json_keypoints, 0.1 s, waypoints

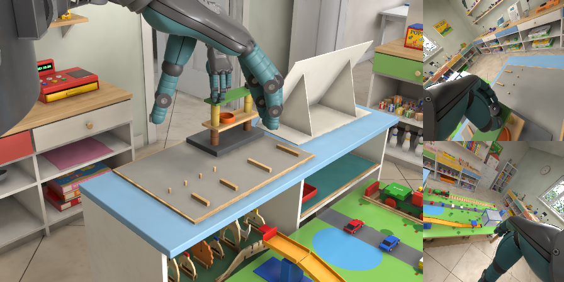R 388 -361 485, 0 0 -100, 100 0 0, 96, tips 15 -12 123, 21 106 124, 4 106 125, -13 107 122. L 462 470 191, -1 2 -100, -17 99 2, 33, tips 15 -22 124, 24 -71 125, 6 -71 125, -10 -40 64. Base. Camera 351 -829 682, 7 89 -44, 100 -7 1
{"right": {"points": [387.8, -361.6, 604.9, 329.9, -361.4, 484.9, 445.9, -361.3, 484.9], "thumb": [14.9, -12.0, 123.1], "index": [21.1, 105.6, 124.2], "middle": [4.0, 106.3, 125.3], "ring": [-12.5, 106.7, 121.6]}, "left": {"points": [462.9, 468.0, 310.7, 457.3, 496.4, 191.2, 466.1, 443.6, 190.2], "thumb": [14.9, -22.5, 124.0], "index": [23.7, -70.9, 125.2], "middle": [6.0, -71.0, 125.4], "ring": [-10.0, -40.3, 64.4]}, "base": [0.0, 0.0, 0.000]}

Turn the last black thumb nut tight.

{"right": {"points": [387.6, -361.3, 605.0, 329.6, -361.3, 485.0, 445.6, -361.2, 484.9]}, "left": {"points": [461.1, 469.2, 310.7, 441.2, 488.7, 190.9, 479.1, 450.6, 190.4], "thumb": [15.0, -22.8, 124.0], "index": [23.7, -69.7, 125.1], "middle": [5.9, -70.9, 125.4], "ring": [-10.0, -40.3, 65.9]}, "base": [0.0, -0.1, -0.001]}
